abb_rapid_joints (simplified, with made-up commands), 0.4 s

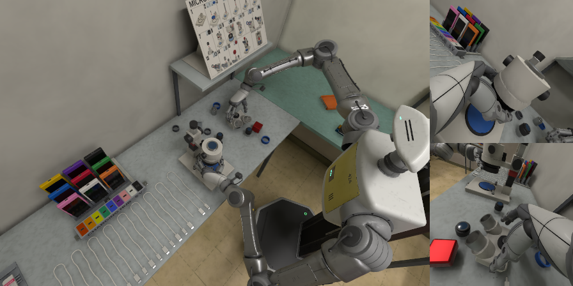R joints 78 81 -89 101 133 -43 -36, 592 -333 71, -20 17 -96, 59 81 2, 104, tips 9 -10 133, 25 112 135, 7 113 136, -11 43 71. L joints 26 33 -46 118 -9 -42 132, 633 14 129, 35 -90 -24, -93 -36 0, 78, tips 11 -3 134, 26 -97 136, 7 -97 135, -11 -45 63. Torso joints 684. Base. Camera 501 492 995, 13 -54 -83, -94 -34 7
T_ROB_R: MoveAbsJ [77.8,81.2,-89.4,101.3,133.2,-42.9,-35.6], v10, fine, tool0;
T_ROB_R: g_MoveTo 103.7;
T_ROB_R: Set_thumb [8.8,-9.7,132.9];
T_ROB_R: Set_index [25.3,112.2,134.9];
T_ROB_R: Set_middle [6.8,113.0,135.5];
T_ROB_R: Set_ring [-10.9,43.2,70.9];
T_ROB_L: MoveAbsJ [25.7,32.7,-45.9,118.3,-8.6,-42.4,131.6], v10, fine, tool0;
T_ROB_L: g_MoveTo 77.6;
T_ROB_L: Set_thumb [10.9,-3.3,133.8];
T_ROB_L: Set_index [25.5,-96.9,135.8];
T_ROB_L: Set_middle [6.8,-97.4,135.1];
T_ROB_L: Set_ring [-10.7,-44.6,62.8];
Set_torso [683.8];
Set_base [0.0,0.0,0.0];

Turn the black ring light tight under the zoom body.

T_ROB_R: MoveAbsJ [77.8,81.2,-89.5,101.3,133.1,-42.8,-35.5], v10, fine, tool0;
T_ROB_R: g_MoveTo 103.2;
T_ROB_R: Set_thumb [8.4,-9.3,133.3];
T_ROB_R: Set_index [25.6,111.7,135.2];
T_ROB_R: Set_middle [6.8,112.6,135.5];
T_ROB_R: Set_ring [-10.9,43.1,70.9];
T_ROB_L: MoveAbsJ [20.9,19.5,-44.6,117.3,-27.9,-57.8,135.1], v150, fine, tool0;
T_ROB_L: g_MoveTo 62.9;
T_ROB_L: Set_thumb [12.7,-31.7,132.0];
T_ROB_L: Set_index [24.7,-85.6,135.9];
T_ROB_L: Set_middle [6.7,-84.8,133.5];
T_ROB_L: Set_ring [-10.8,-47.2,60.2];
Set_base [0.1,0.1,0.0];
